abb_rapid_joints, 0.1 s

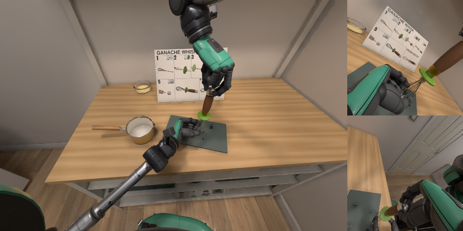R joints 130 0 -124 67 133 -115 171, 455 -50 301, -3 2 -100, -52 -85 0, 16, tips 15 30 124, 24 60 125, 5 62 125, -10 43 56, -22 42 51. L joints -1 20 -35 120 -13 -28 108, 454 -37 118, 39 -89 -25, -92 -40 1, 21, tips 15 -27 124, 21 -61 125, 4 -64 126, -13 -55 121, -28 -59 109. Torso joints 285. Base. Head 9 41. Camera 119 13 521, 69 11 -72, 15 -99 -1
T_ROB_R: MoveAbsJ [129.8,0.5,-123.8,67.3,133.0,-115.5,171.5], vmax, fine, tool0;
T_ROB_R: g_MoveTo 15.8;
T_ROB_R: Set_thumb [14.7,30.3,124.1];
T_ROB_R: Set_index [23.9,60.1,125.1];
T_ROB_R: Set_middle [5.1,62.1,125.5];
T_ROB_R: Set_ring [-9.9,42.9,56.1];
T_ROB_R: Set_little [-22.0,42.3,50.9];
T_ROB_L: MoveAbsJ [-0.6,20.3,-35.1,120.4,-13.4,-28.4,108.2], vmax, fine, tool0;
T_ROB_L: g_MoveTo 20.5;
T_ROB_L: Set_thumb [14.5,-26.8,123.7];
T_ROB_L: Set_index [20.7,-61.1,125.4];
T_ROB_L: Set_middle [4.3,-63.5,125.9];
T_ROB_L: Set_ring [-13.0,-55.5,121.3];
T_ROB_L: Set_little [-28.0,-58.6,109.0];
Set_torso [285.4];
Set_base [0.0,0.0,0.0];
Set_head [8.6,41.3];

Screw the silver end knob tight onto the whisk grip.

T_ROB_R: MoveAbsJ [129.8,0.5,-123.7,67.9,132.4,-115.1,170.6], vmax, fine, tool0;
T_ROB_R: g_MoveTo 1.7;
T_ROB_R: Set_thumb [14.7,35.3,123.1];
T_ROB_R: Set_index [23.4,57.1,124.6];
T_ROB_R: Set_middle [5.1,59.1,124.5];
T_ROB_R: Set_ring [-10.1,42.7,56.0];
T_ROB_R: Set_little [-21.6,42.3,50.8];
T_ROB_L: MoveAbsJ [-0.6,20.3,-35.1,120.5,-13.4,-28.6,108.2], vmax, fine, tool0;
T_ROB_L: g_MoveTo 6.0;
T_ROB_L: Set_thumb [17.2,-52.2,114.9];
T_ROB_L: Set_index [19.9,-47.8,121.0];
T_ROB_L: Set_middle [4.7,-47.5,116.9];
T_ROB_L: Set_ring [-12.9,-57.7,122.5];
T_ROB_L: Set_little [-27.9,-58.6,109.0];
